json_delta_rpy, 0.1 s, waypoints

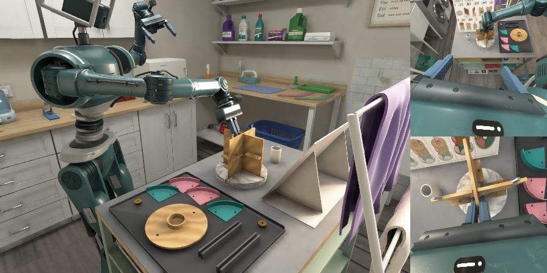R 615 -70 169, 36 -29 -89, -62 -78 1, 6. L 276 283 538, 61 -48 -63, -75 -61 -26, 110. Base. Camera 535 -977 532, -5 93 -37, 100 5 -1

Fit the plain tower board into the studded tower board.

{"right": {"position": {"x": -0.1, "y": 0.1, "z": -2.8}, "rotation": {"roll": 0.0, "pitch": 0.1, "yaw": 0.0}, "grip": 0.00}, "left": {"position": {"x": 0.3, "y": 0.3, "z": -0.2}}, "base": {"forward": 0.0, "left": -0.1, "turn_left": 0.0}}
